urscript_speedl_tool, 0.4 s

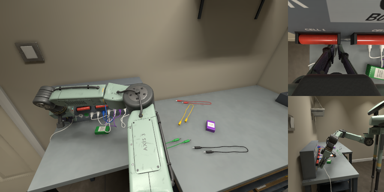R -399 462 501, -13 88 47, 96 0 27, 10. Base. Camera 518, 0 53 85, 100 0 0

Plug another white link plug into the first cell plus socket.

speedl(in_tool([0.000, 0.000, 0.000, 0.00, 0.00, 0.00]), a=5)
rq_move(254)
set_base([0.000, 0.000, 0.000])
